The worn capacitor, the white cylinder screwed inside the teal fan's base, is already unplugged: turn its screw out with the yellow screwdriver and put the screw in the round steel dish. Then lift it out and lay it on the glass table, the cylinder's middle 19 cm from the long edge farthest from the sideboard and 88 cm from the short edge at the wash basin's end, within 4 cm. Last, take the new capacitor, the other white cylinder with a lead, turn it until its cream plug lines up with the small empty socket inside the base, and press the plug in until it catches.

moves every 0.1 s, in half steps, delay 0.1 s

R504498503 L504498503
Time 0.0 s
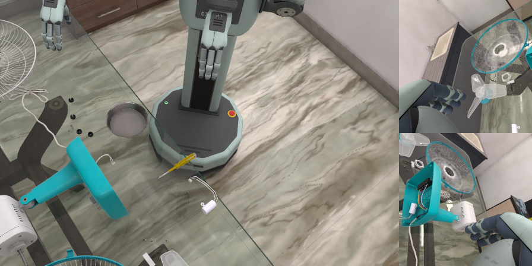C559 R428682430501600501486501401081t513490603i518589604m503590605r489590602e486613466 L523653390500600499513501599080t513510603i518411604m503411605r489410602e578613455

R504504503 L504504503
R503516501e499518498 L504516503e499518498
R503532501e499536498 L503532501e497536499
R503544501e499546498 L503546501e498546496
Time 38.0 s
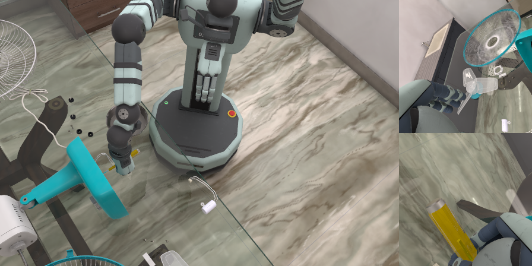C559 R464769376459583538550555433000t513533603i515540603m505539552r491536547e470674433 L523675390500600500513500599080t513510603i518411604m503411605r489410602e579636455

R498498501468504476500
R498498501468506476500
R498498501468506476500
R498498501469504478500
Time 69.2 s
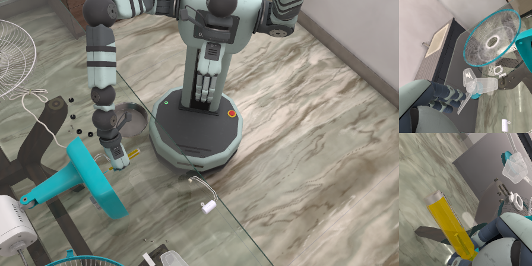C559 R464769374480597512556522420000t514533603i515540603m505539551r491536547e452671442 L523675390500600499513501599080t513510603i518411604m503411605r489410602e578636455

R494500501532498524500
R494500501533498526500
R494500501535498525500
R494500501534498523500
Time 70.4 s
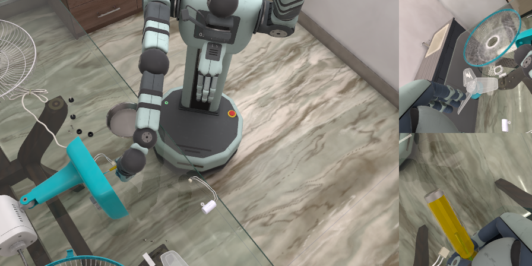C559 R462768375438551560534586461000t515533603i515540603m505539551r491536547e489701425 L523675390500600499513501599080t513510603i518411604m503411605r489410602e578636455

hold
hold
Ri505478486
R496498506
R497498508496502497500
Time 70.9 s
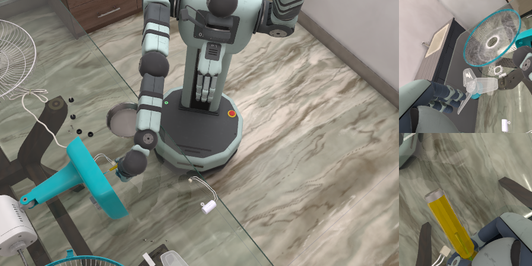C559 R462768376437548561532588464000t515533603i515540603m505539551r491536547e490704425 L523675390500600499513501599080t513510603i518411604m503411605r489410602e578636455

R496496506486504489500
R497494504475506481500t501528485
R497494504469506478500
R497496504469506478500
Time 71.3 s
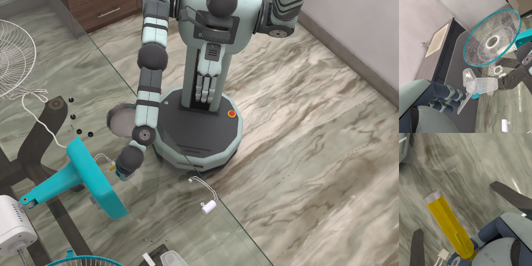C559 R462768376442558557538581455000t514533603i515540603m505539551r491536547e488693426 L523675390500600500513500599080t513510603i518411604m503411605r489410602e578636455

R499496503468506476500
R498496501468506476500
R498496501468506476500
R498496501468506476500
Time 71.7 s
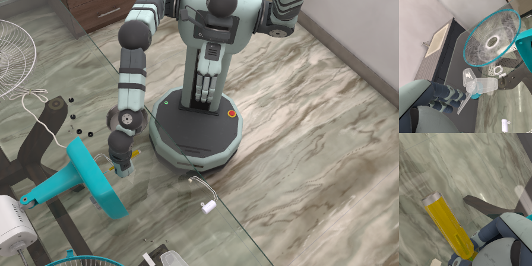C559 R463769376455578543548562438000t513533603i515540603m505539552r491536547e475678431 L523675390500600500513500599080t513510603i518411604m503411605r489410602e578636455

R498496501468504476500
R498496501468504476500
R498498501468506476500
R497498504469506478500
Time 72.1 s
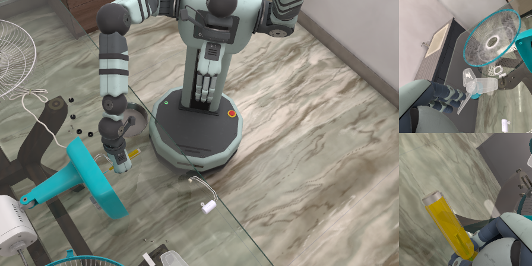C559 R463769375468591526554540426000t513533603i515540603m505539552r491536547e460672438 L523675390500600500513500599080t513510603i518411604m503411605r489410602e578636455

R497498504469504478500
R498496501468504476500
R498498501468504476500
R498498501468506476500
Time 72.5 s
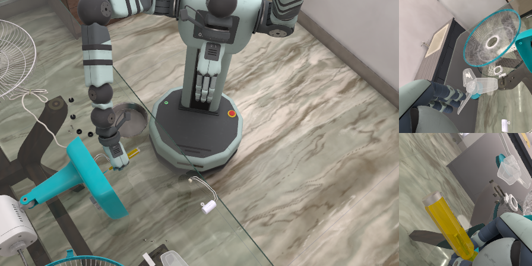C559 R464769374487599502556509418000t513533603i515540603m505539552r491536547e447672445 L523675390500600500513500599080t513510603i518411604m503411605r489410602e578636455

R499498503468506476500
R499498503469504478500
R499500503469504478500
R501500502471504477500
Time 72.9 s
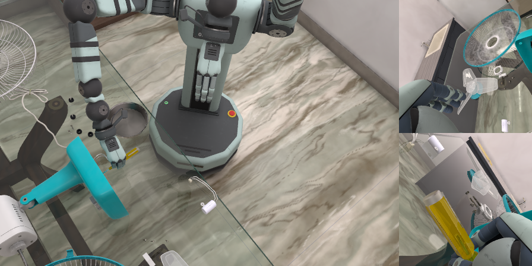C559 R465769374504598479552480417000t512533603i515540603m505539552r491536547e435678453 L523675390500600500513500599080t513510603i518411604m503411605r489410602e578636455

R501498502468504476500
R501498502468504476500t504527486
R502500504468504476500
R503498501469502478500
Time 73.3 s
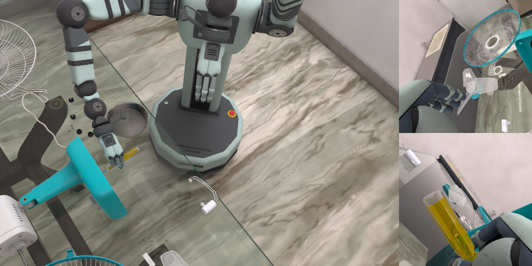C559 R466769373519589458544454423000t512533603i515540603m505539552r491536547e428689458 L523675390500600500513500599080t513510603i518411604m503411605r489410602e578636455

R503498501469502478500
R503498501472504480500
R502498504483502488500i505479487
R502498504493500495500
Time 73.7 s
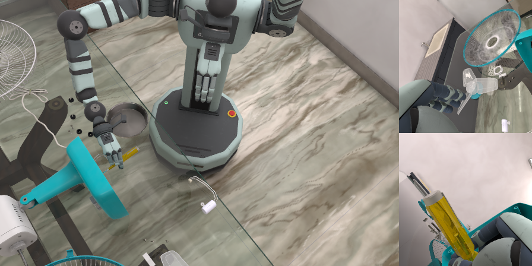C559 R466768372530575441534434433000t513533603i515540603m505539552r491536547e426702459 L523675390500600500513500599080t513510603i518411604m503411605r489410602e578636455

hold
R503498501
R502498499
R499498498
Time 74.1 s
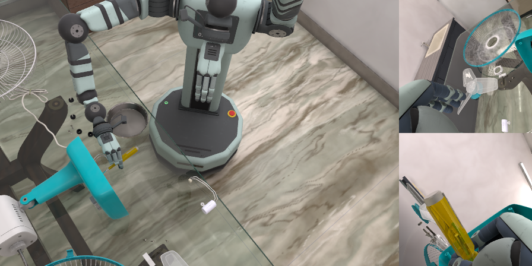C559 R466768372532571437531429436000t513533603i515540603m505539552r491536547e426704459 L523675390500600500513500599080t513510603i518411604m503411605r489410602e579636455

R496500496504500504500
R496500496517498512500
R496500497527496518500
R496498497531496522500t504528485
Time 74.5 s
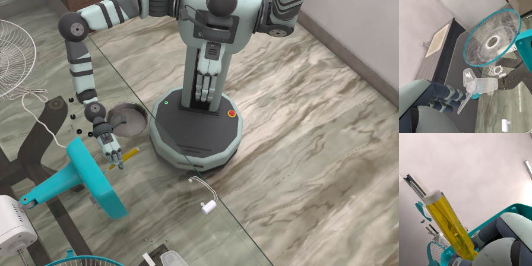C559 R466768372530575441534434433000t513533603i515540603m505539551r491536547e426701458 L523675390500600499513501599080t513510603i518411604m503411605r489410602e578636455

R495500498532496524500
R496500500532496524500
R496500500532498524500
R495500498534498523500
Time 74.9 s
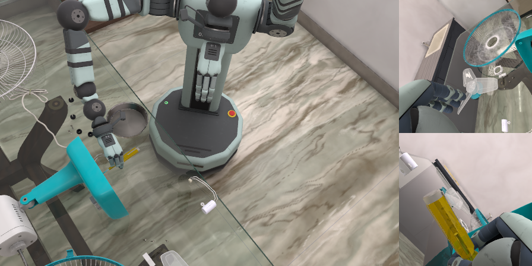C559 R466769373518590459546456423000t514533603i515540603m505539551r491536547e429688457 L523675390500600499513500599080t513510603i518411604m503411605r489410602e578636455

R495500498535496525500
R496500500535496525500
R496500500532496524500
R495500498532498524500
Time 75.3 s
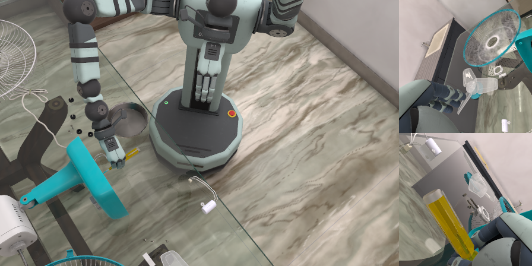C559 R465769373503598482553483417000t514533603i515540603m505539551r491536547e437678451 L523675390500600499513500599080t513510603i518411604m503411605r489410602e578636455

R495500498534498523500
R496498500535498525500
R494500501533496526500
R494500501532496524500
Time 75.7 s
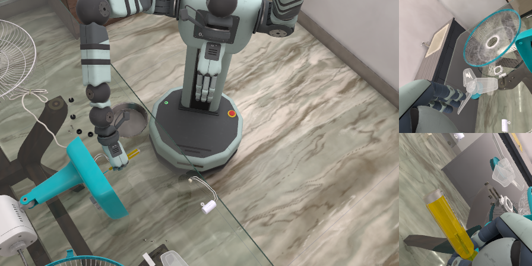C559 R464769374486599504556511418000t514533603i515540603m505539551r491536547e449672444 L523675390500600499513501599080t513510603i518411604m503411605r489410602e578636455

R494502501534498523500
R494500501534498523500
R494500501532498524500
R494500501532498524500
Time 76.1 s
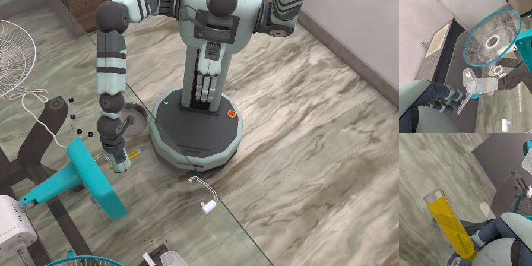C559 R463769375469592526554539426000t514533603i515540603m505539551r491536547e463672437 L523675390500600499513501599080t513510603i518411604m503411605r489410602e578636455

R494500501532498524500
R492500502533498526500
R492500502533498526500
R494500501532496524500t502528485
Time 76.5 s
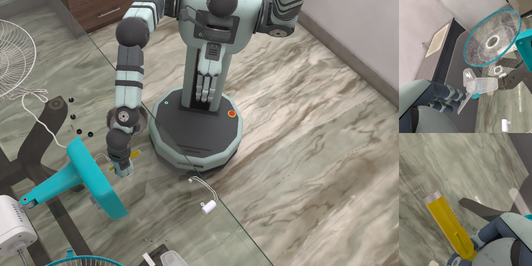C559 R463769375453577544547564439000t514533603i515540603m505539551r491536547e477679430 L523675390500600499513501599080t513510603i518411604m503411605r489410602e578636455

R494500501532496524500
R492500502532498524500
R493498504529498522500
hold
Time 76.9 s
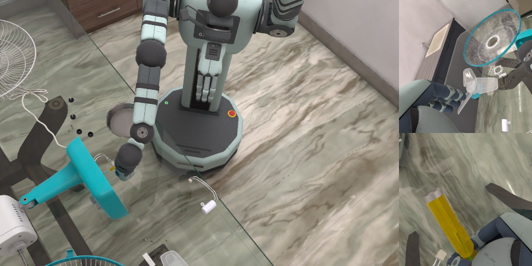C559 R462768375440556558536583457000t515533603i515540603m505539551r491536547e488696426 L523675390500600499513501599080t513510603i518411604m503411605r489410602e578636455

R494498505506500504500
hold
R494498505501502502500t501528485
hold
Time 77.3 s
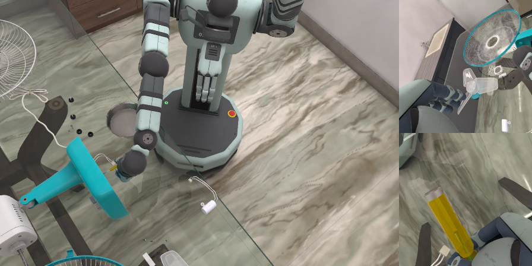C559 R462768375437548561533587464000t515533603i515540603m505539551r491536547e489704425 L523675390500600499513500599080t513510603i518411604m503411605r489410602e578636455

hold
hold
R496496506
R497496508496502497500
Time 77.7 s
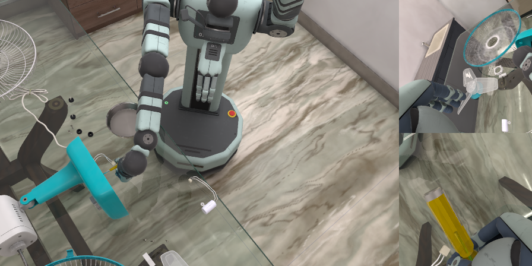C559 R462768375437548561532588464000t515533603i515540603m505539551r491536547e489705425 L523675390500600500513500599080t513510603i518411604m503411605r489410602e578636455

R496498506486504489500
R497496504475506481500
R497494504469506478500
R497496504468506476500
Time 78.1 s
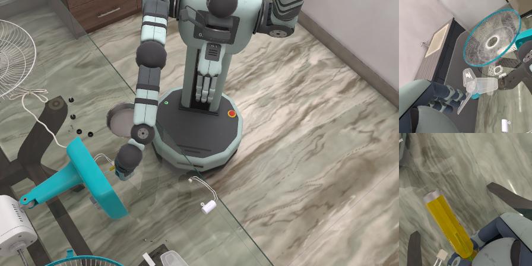C559 R462768376443561555539579453000t514533603i515540603m505539551r491536547e488693426 L523675390500600500513500599080t513510603i518411604m503411605r489410602e578636455

R497496504468504476500
R498496501468504476500
R497496499469506478500
R498498501468506476500
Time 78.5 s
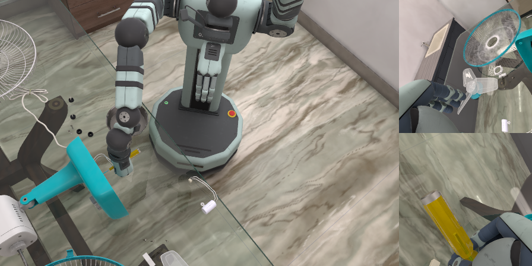C559 R463769375457581540549559436000t513533603i515540603m505539552r491536547e475678431 L523675390500600500513500599080t513510603i518411604m503411605r489410602e578636455

R498498501468506476500
R498496501468506476500
R498496501469504478500
R498498501469504478500
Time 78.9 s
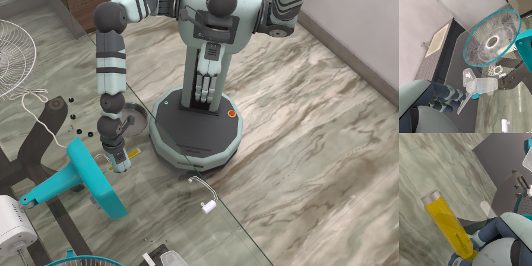C559 R463769375473594521555533423000t513533603i515540603m505539552r491536547e460672438 L523675390500600500513500599080t513510603i518411604m503411605r489410602e578636455

R498498501468504476500
R498498501468506476500
R498498501468506476500
R499498503468504476500
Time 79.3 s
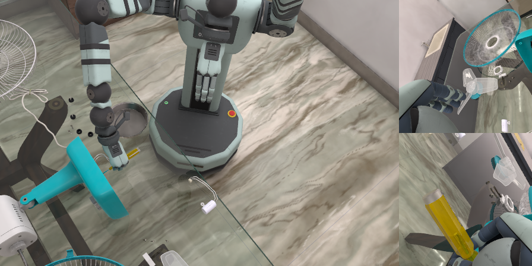C559 R464769374489599500555506417000t513533603i515540603m505539552r491536547e447672445 L523675390500600500513500599080t513510603i518411604m503411605r489410602e578636455

R497500504468504476500
R499500503469504478500
R498500501469504478500
R500500500471504477500
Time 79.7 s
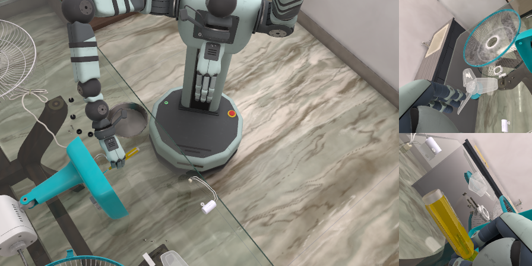C559 R465769373506597477551477417000t512534603i515540603m505539552r491536547e435679453 L523675390500600500513500599080t513510603i518411604m503411605r489410602e578636455

R501500502470504475500
R501498502468504476500t504527486
R501498502469504478500
R501498502469504478500
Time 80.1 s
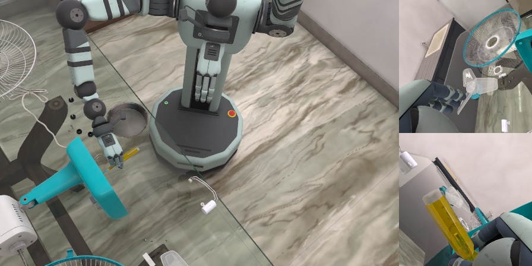C559 R466768372521587455543451424000t512533603i515540603m505539552r491536547e428690458 L523675390500600500513500599080t513510603i518411604m503411605r489410602e578636455

R501500502468502476500
R502500504472502480500
R502498504483502488500
hold
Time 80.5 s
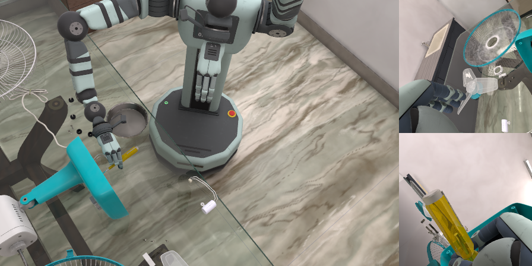C559 R466768372531572438532431435000t512533603i515540603m505539552r491536547e426702459 L523675390500600500513500599080t513510603i518411604m503411605r489410602e578636455

hold
Rt505528485i505478486
R502500499t506531482i506475483
R499500498
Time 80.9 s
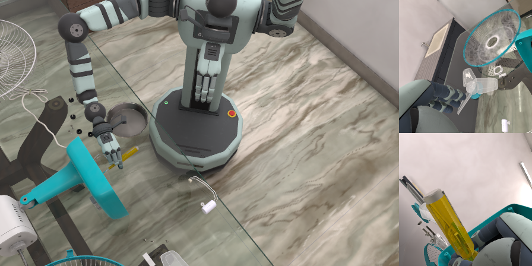C559 R466768372532571437531430436000t513533603i515540603m505539552r491536547e426704459 L523675390500600500513500599080t513510603i518411604m503411605r489410602e579636455

R496500497508498507500t505532481
R496500497521498516500
R498500496530496521500
R499500498532496524500
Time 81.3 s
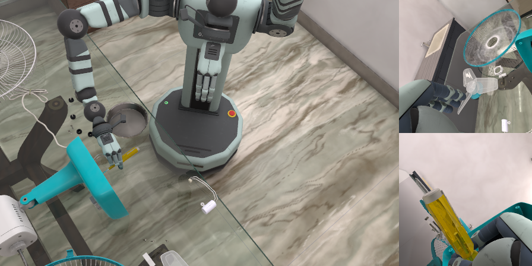C559 R466768372527579445537438430000t513533603i515540603m505539551r491536547e426700459 L523675390500600499513501599080t513510603i518411604m503411605r489410602e578636455

R497500499532496524500
R497500499534496523500
R496500500534496523500
R496500500532496524500
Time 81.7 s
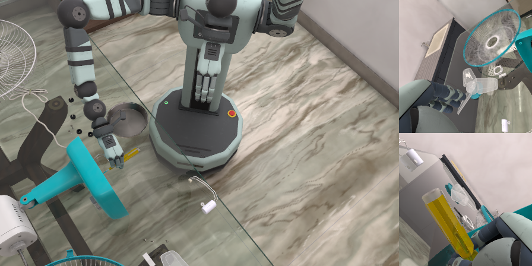C559 R466769372515592465548462421000t513533603i515540603m505539551r491536547e430687456 L523675390500600500513500599080t513510603i518411604m503411605r489410602e578636455

R496500502533498526500t505532481
R497500499535498525500
R497500499534496523500
R496500502534496523500
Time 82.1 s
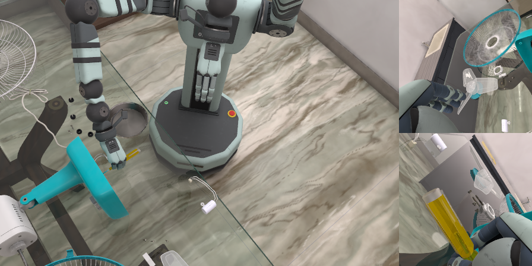C559 R465769373499599487554490417000t514533603i515540603m505539551r491536547e438677450 L523675390500600499513500599080t513510603i518411604m503411605r489410602e578636455

R495498503532498524500
R496498500532498524500
R496500500534496523500
R496502502535496525500
